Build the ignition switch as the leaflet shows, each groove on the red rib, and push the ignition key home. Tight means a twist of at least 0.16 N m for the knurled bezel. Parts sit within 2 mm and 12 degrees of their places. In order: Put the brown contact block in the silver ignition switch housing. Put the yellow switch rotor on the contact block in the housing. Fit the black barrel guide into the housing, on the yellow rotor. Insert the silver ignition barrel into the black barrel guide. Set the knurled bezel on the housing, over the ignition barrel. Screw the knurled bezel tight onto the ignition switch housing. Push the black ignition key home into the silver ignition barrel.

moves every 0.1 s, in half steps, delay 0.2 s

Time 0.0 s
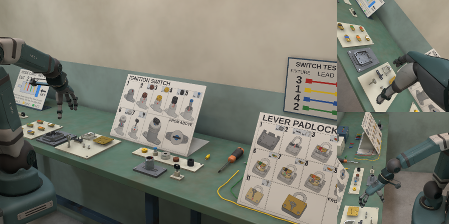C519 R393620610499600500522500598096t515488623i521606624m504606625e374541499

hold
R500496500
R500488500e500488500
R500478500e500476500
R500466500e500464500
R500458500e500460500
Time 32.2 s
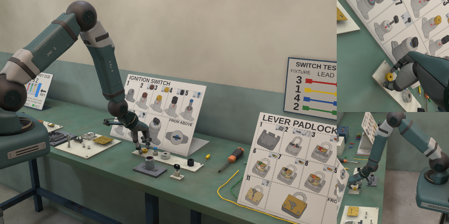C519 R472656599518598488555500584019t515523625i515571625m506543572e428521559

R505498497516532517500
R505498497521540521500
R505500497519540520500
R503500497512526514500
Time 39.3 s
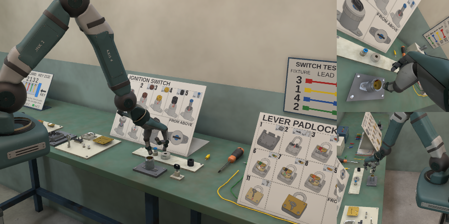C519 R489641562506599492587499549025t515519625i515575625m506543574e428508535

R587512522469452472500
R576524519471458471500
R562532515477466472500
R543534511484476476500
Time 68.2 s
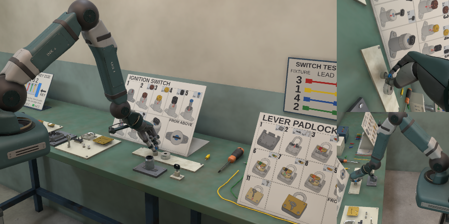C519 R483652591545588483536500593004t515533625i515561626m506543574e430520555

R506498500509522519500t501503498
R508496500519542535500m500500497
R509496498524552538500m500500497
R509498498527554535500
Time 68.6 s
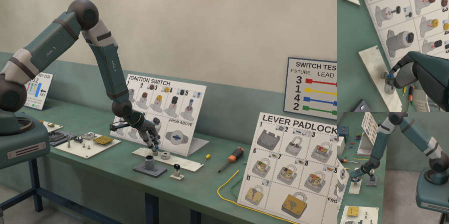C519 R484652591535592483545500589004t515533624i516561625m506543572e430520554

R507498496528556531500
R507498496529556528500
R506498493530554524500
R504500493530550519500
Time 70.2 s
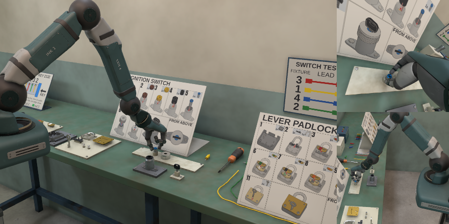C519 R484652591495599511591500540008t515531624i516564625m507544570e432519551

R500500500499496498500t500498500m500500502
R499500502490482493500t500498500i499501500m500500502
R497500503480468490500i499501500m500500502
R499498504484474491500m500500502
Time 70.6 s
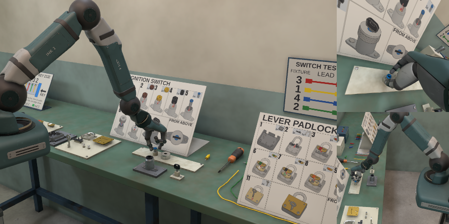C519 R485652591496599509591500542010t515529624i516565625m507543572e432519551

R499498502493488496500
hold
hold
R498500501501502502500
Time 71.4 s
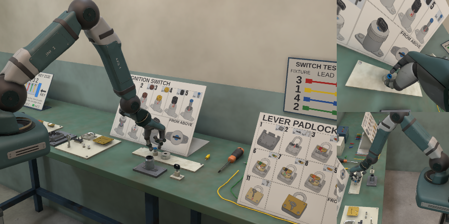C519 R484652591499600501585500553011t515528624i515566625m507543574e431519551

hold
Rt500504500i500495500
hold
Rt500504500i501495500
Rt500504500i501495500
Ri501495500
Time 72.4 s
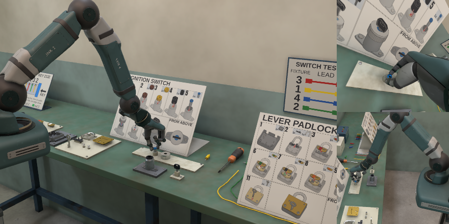C519 R484651591499600502585500553005t515532624i516560626m507543574e431519551

R499478498t501509498i501493498m500500497
R498460487501502498500m500500497
R494444471502504494500m500500497
R488438442503506490500t500507498m500500497
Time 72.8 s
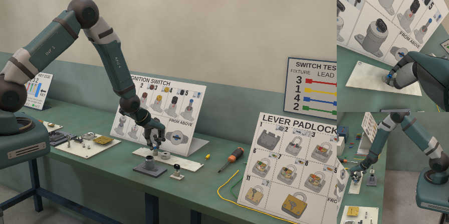C519 R484649591499600502585500553003t515533624i516559625m507544571e429516550

R481444409504510487500
R479462396505514485500m500500497
R482484405502514486500
R487498425502510488500m500500497
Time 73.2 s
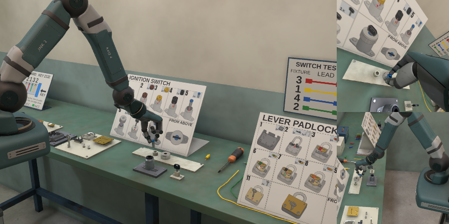C519 R482638580505600504587494549003t515533624i516559625m507544568e424508542

R492506443500508492500
R494510458500506494500
R496512472499504496500t501507498m500501498
R499512483
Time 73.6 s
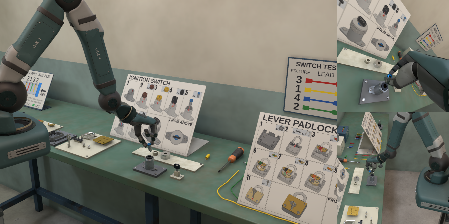C519 R479636565514599505590485542003t515533624i516559625m507544564e422505536

R500506492
hold
hold
hold
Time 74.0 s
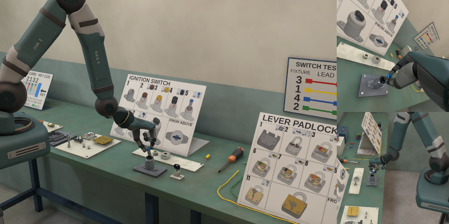C519 R478638561517599504590483540004t515533624i516559625m507545563e425506535

R499502502499500504500
R497502503498500508500
R499504504
R499504502499500504500
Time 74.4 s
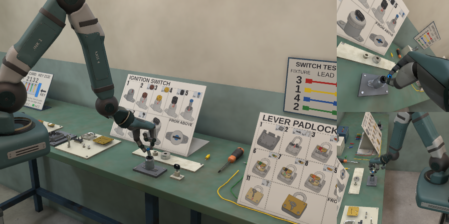C519 R478639561514599503590486540004t515533624i516559625m507545563e424506535

R502506501
R504504501
R504504499
R502504499
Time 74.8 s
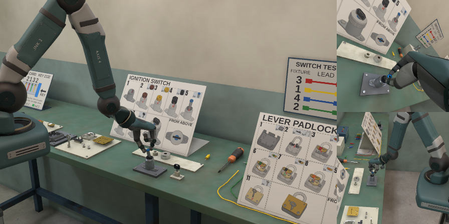C519 R478640561512599503591488540004t515533624i516559625m507545563e425506535

R498504499
R494502498
R496502499499500504500
R502502501495500509500
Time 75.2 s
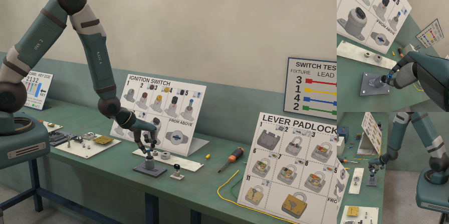C519 R478640561512599503591488540004t515533624i516559625m507545563e425507535

R506502502494500513500
R508502502493498517500
R509504505493498517500
R509504505493500515500
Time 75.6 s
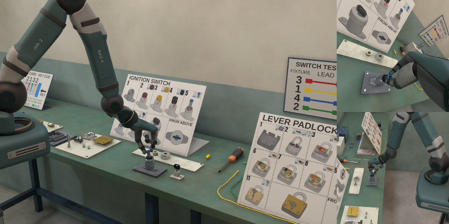C519 R479641561504600499591497541004t515533624i516559625m507545563e425506535

R506502502495500509500
hold
hold
R500500500500500500500
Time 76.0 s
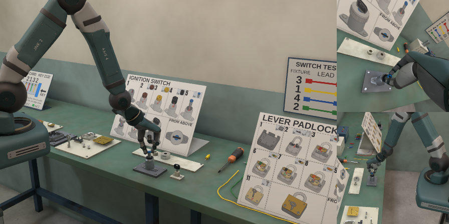C519 R480642561497600496591505542004t515533624i516559625m507545563e425506535

hold
R500506500498498499500
R500512500499496498500
R499514502499496498500
R498514501
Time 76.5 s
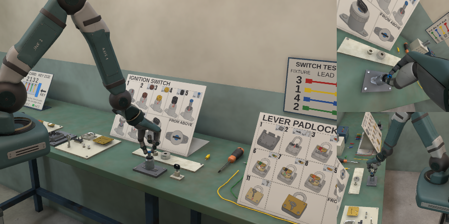C519 R480642561497600495590505542004t515533624i516559625m507545563e426507536

R500510500
hold
R500504500
hold
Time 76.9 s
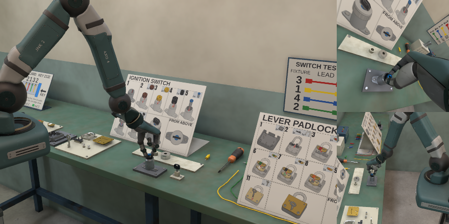C519 R480645561498600495590504544004t515533624i516559625m507545563e427508536

hold
Rt501506498i501495498
Rt500502500i500498500
Rt500499500i500501500
Rt500497500i500503500
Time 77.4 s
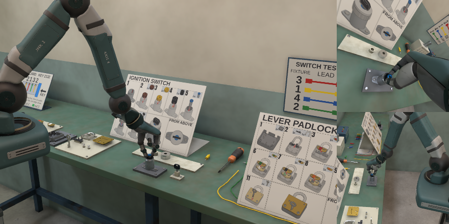C519 R480645561498600495590504544004t515533624i516559625m507545563e427509536

Rt500496500i499505500
hold
R500500500t500499500
Ri500502500
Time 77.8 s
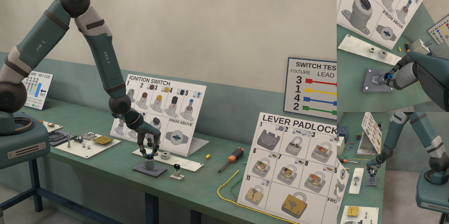C519 R479645561498600495590504544010t515529624i515563625m507545562e428509536

Rm500500501
R499498496505508497500i500501500m500500502
R500496494511514497500m500499507
R500496494509512497500m500499505
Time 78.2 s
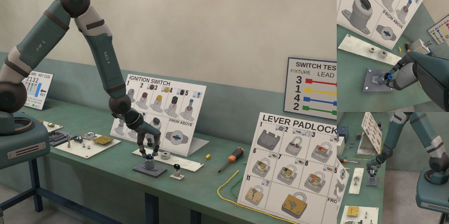C519 R479645561499600496591503542011t515529624i515565625m507545563e428509536

Rm500498505
Rt500499500m499498504
hold
R500500500m500500502
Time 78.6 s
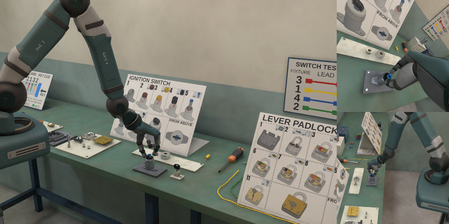C519 R479644561500600500593500537010t515529624i515565626m507542570e428508536

R496500507500498500500m500501502
R493500517500494500500
R496500520
R503500518500496500500m500501501
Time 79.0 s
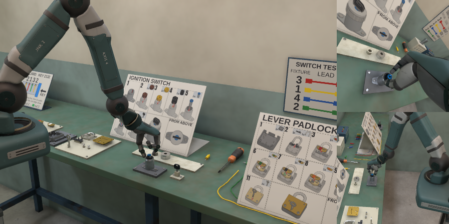C519 R479644561500600500593500538011t515528624i515565626m507542572e427508536

R507500511m500501501
R510500503m500501501
R509500498
R506500495500502500500
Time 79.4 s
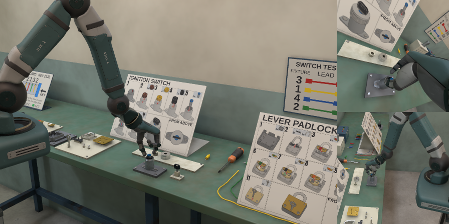C519 R480644564500600500592500540011t515528624i515565626m506543574e427509537

R503500497
R502500499
hold
hold
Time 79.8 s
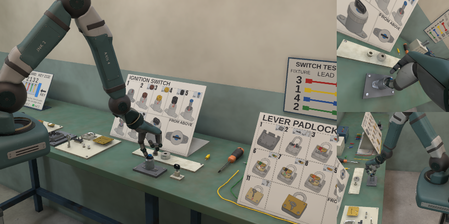C519 R481644564500600500592500539011t515528624i515565626m506543574e428509537

R495498503500498500500t500501500
R488498505
R486500498
R491500487500502500500
R499500481500504500500
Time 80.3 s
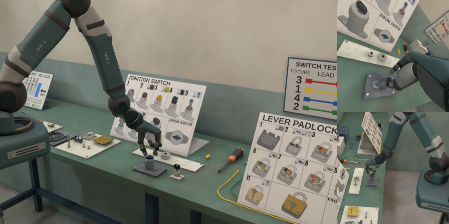C519 R480644564500600500592500540011t515528624i515565626m506543574e427509537

R506500481500506500500
R505502489
hold
R501500498
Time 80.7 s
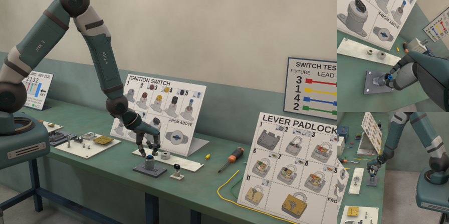C519 R479644561500600500592500538011t515529624i515565626m506543574e427508536

hold
hold
hold
Rt500488500i500512500
Rt500483500i500517500
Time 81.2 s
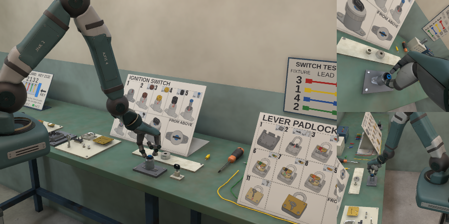C519 R480644561500600500593500537011t515529624i515565626m506543574e428508536

hold
hold
hold
hold
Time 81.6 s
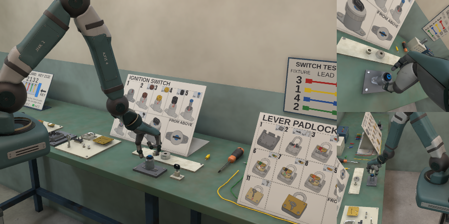C519 R480644561500600500593500538032t515515624i515580626m506544574e428508536

hold
hold
R501494502
R506484508500498500500
R514476523500496500500
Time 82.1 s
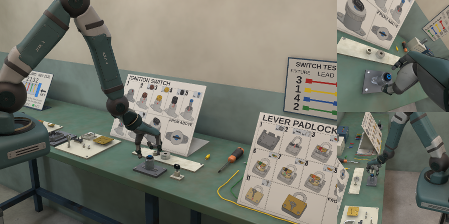C519 R480644561500600500593500538036t515512624i515582626m506544574e428508536

R527474542500492500500
R539486564500490500500
R551504580500488500500
R551520582500488500500
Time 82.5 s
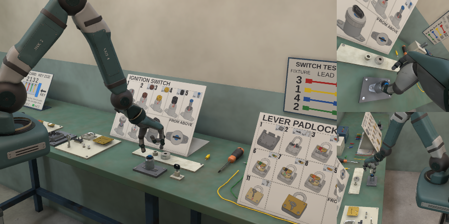C519 R483640567500600500591500541036t515512624i515582626m506544574e425507536

R541532566500492500500
R526536545502494499500
R515536527
R508532515
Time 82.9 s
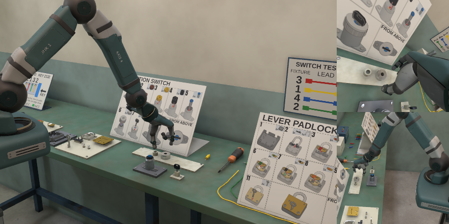C519 R493645581499600499588501547036t515512624i515582626m506544574e430514543

R504526507500500500500
R501516502
R500508500
hold
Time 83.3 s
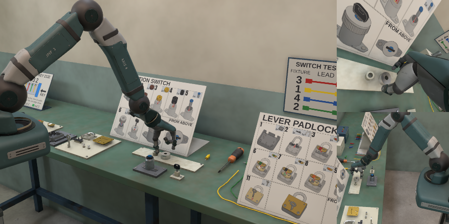C519 R494651584500600500588500548036t515512624i515582626m506544574e435520547

hold
hold
R500508500t500503500i500498500
R498518499t500507500i500494500m500500498
R498522499t500502500i500498500m500500501
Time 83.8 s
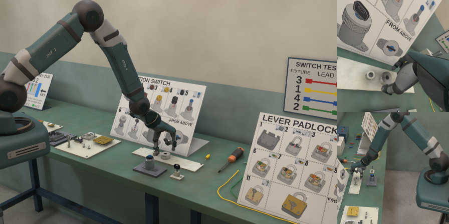C519 R494652584500600500588500548035t515512624i515582626m506544574e435521547

R500520500t500506500i500495500m500500499
R500514500t500499500i500499500m500500501
Rt500499500
Rt500498500i500501500
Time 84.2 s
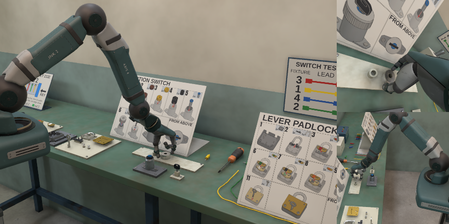C519 R494656584500600500588500548028t515517624i515577626m506544573e437524548

hold
Rt500505500i500495500
hold
Rt500505500i500494500
Rt500504500i500494500
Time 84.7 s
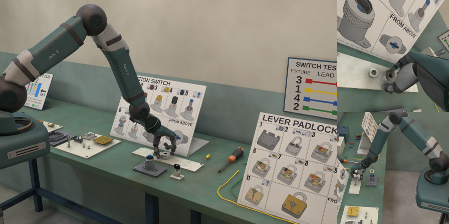C519 R494656584500600500588500548027t515517624i515575626m506544574e437524549

Rt500504500i500494500
Rt500502499i500497499
Rt501506499i501494498m500500499
Rt501510498i501490497m500500497
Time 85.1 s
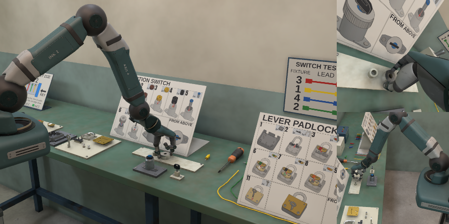C519 R494656584500600500588500548022t515520625i515571626m506544574e437524549

R500498500t501511498
R498484499m500500497
R497468497m500500497
R491448487m500500497
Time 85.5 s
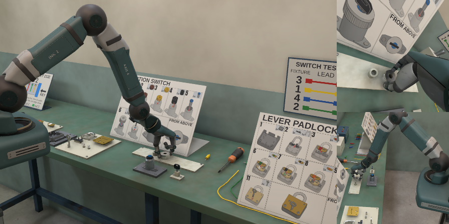C519 R494656584500600500588500548021t515521624i515570625m507544571e437524548

R483434472500504500500m500500497
R468428447500508500500
R453436426500510500500m500500497
R450460422500510500500
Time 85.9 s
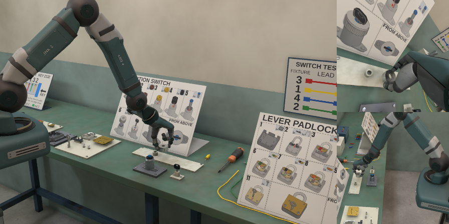C519 R491643578500600500589500546021t515521624i515570625m507544567e429512542

R456484430499510502500m500500497
R468504447499508502500
R477512460499506502500
R485518473m500501499
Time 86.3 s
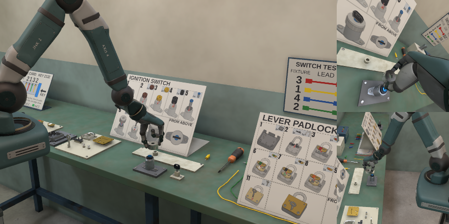C519 R482637566500600500592500540021t515521624i515570625m507544564e423505536

R493518483500502500500
hold
R501504498500500500500
hold
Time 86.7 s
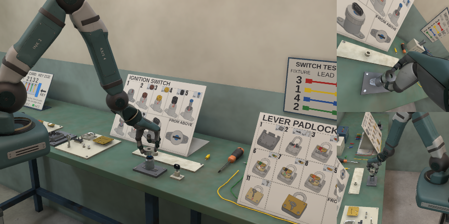C519 R480641561500600500593500538021t515521624i515570625m507545563e425506535

hold
R502508501499500502500
R502516501499500504500
R502516501
R502512501
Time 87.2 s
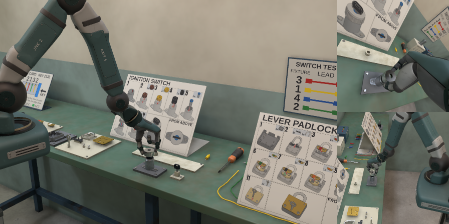C519 R480642561500600500593501538021t515521624i515570625m507545563e425506535

R500508500
R501506498
R501506498
R500506500
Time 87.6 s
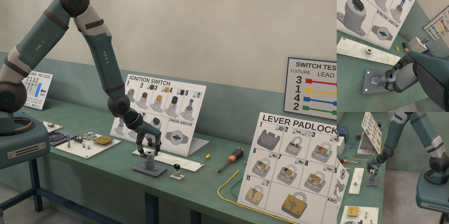C519 R480644561499600499593502538021t515521624i515570625m507545563e428508536

hold
hold
hold
Rt499508499i501493499
Rt500503500i501498500
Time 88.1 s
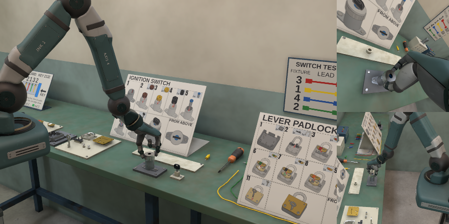C519 R480645561499600499593502538023t515520624i515571625m507545563e428509536

Rt500499500i500501500
Rt501497500i500503500
Rt500495500i499505500
Rt500490500i500511500m500499505
Rt500493500i500509500m500500506
Rm500500506
Rm500500506
Rm500499505
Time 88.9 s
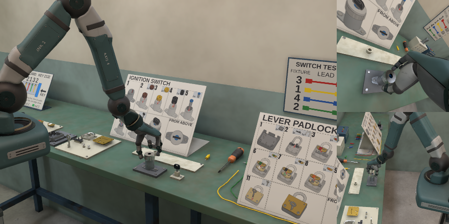C519 R480645561499600499593502538035t515512624i515580625m507544567e428509536

R497500497
R482500482501504498500
R470502466501506496500
R469502464501506498500
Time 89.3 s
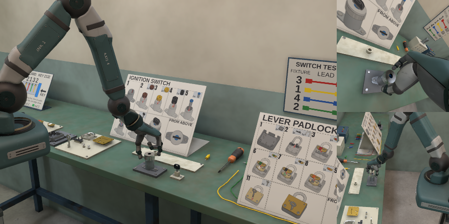C519 R479645560499600499593501538036t515511624i515582625m507543574e428509535

R473502471500504500500
R473502479i501494500
R469500485i502492500
R466500494i503490501
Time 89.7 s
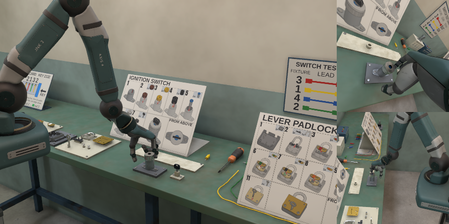C519 R474645554501600500594499534040t515511624i514589625m507543574e427507533

R467500505499496502500i503490501
R473502515500494500500
R476502524500492500500
R487502530500490500500i502499500
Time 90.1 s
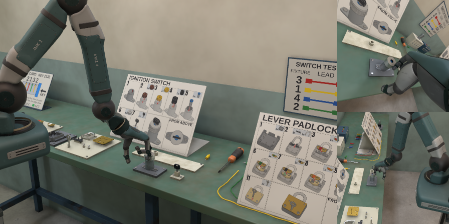C519 R468645552500600500594500534035t515511624i514580625m507543574e426506533

R497500532499490502500i502502500
R505502531499492502500i501504500
R514502529i501506500
R522502523i500507500
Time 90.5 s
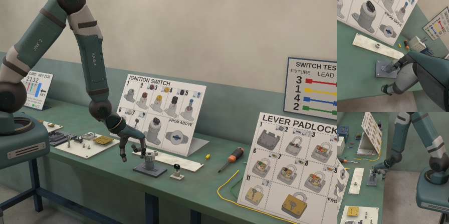C519 R466645557500600500592500539033t515511624i516576625m507543574e425506536

R530500517i499509500
R534500506i498511500
R535500496500504500500i498513500
R532500484500506500500i497511500
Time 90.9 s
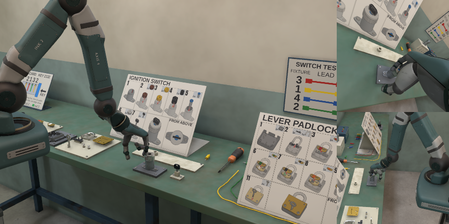C519 R470646562500600500591501541033t515511624i518575625m507543574e426508538

R526500475500508500500i497506500
R514500469500508500500i497501500
R505500470500508500500i497497500
R494500471500508500500i497495500
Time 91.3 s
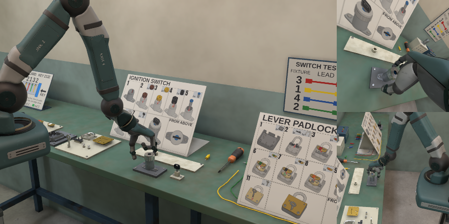C519 R475646559500600500593500538040t515511624i516590625m507543574e427508535

R485500473500506500500i498493500
R478500477i500492500
R474500484i501490500
R471500493i502489501
